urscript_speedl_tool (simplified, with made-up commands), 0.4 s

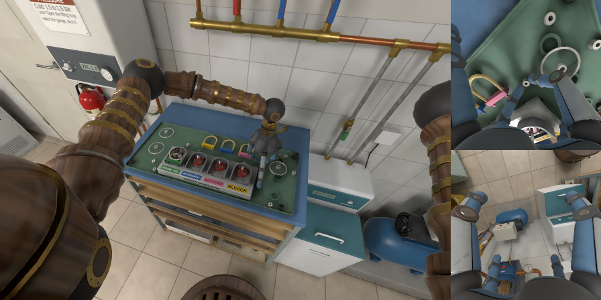R 819 450 152, 0 100 0, -25 0 97, 195, tips 0 -110 179, 109 0 179, 0 109 179, -109 0 179. L 165 682 537, 0 100 0, 98 0 -20, 23, tips 0 22 179, 145 0 158, 0 -21 178, -145 0 158. Base. Camera 709, 0 75 66, 100 0 0

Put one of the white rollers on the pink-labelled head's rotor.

right: speedl(in_tool([0.000, 0.000, 0.000, 0.00, 0.00, 0.00]), a=5)
right: rq_move(0)
right: set_thumb([0.000, 0.000, 0.000])
right: set_index([0.000, 0.000, 0.000])
right: set_middle([0.000, 0.000, 0.000])
right: set_ring([0.000, 0.000, 0.000])
left: speedl(in_tool([-0.001, 0.002, 0.007, 0.01, -0.01, 0.00]), a=5)
left: rq_move(227)
left: set_thumb([0.000, -0.008, -0.001])
left: set_index([0.000, 0.000, 0.000])
left: set_middle([0.000, 0.007, 0.000])
left: set_ring([0.000, 0.000, 0.000])
set_base([0.000, 0.000, 0.000])
